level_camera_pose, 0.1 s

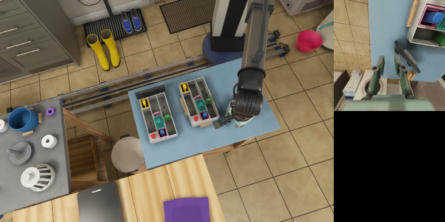R 227 794 235, 10 99 4, -46 1 89, 25. Base. Camera 882, -7 94 34, 100 7 0
R557698309510599504454501589025 B500500500

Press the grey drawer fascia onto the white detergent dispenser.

R557698313497600497439500580025
